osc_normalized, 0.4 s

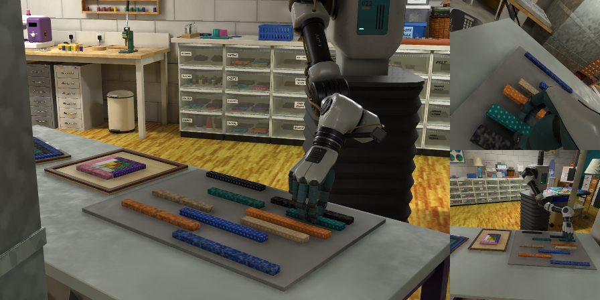R 625 -230 867, 2 -1 -100, 77 -64 2, 19, tips 15 29 125, 24 63 126, 6 63 125, -10 40 66, -21 39 60. Base. Camera 1732 -411 1316, -96 0 -27, -1 100 0

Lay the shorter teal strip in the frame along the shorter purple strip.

[0.000, -0.001, 0.014, 0.000, 0.000, 0.000, 0.93, 0.000, 0.034, -0.016, -0.004, -0.015, -0.010, 0.000, -0.006, -0.010, 0.000, 0.000, -0.016, -0.002, 0.000, -0.019, 0.000, 0.000, 0.000]
